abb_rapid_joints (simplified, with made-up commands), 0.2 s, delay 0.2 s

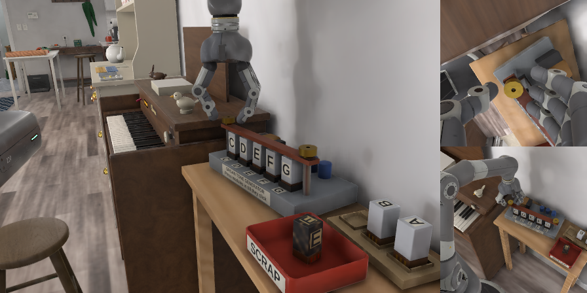R joints -40 26 -25 102 -4 64 8, 563 178 937, 0 0 -100, 96 -29 0, 46, tips 0 -35 176, 30 33 178, 0 34 178, -30 33 178. Torso joints 692. Camera 436 -642 1130, 12 94 -32, 99 -14 -4
MoveAbsJ [-39.7,26.0,-25.2,102.3,-4.3,64.0,8.5], v10, fine, tool0;
g_MoveTo 45.9;
Set_thumb [0.0,-35.4,175.6];
Set_index [30.3,33.2,178.0];
Set_middle [0.0,33.7,177.9];
Set_ring [-30.3,32.6,177.9];
Set_torso [691.7];

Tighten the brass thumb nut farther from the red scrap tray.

MoveAbsJ [-30.2,24.6,-13.3,102.4,-10.4,62.9,-36.6], v300, fine, tool0;
g_MoveTo 46.1;
Set_thumb [0.0,-35.3,175.7];
Set_index [30.3,33.1,177.6];
Set_middle [0.0,33.8,177.8];
Set_ring [-30.3,32.9,177.9];
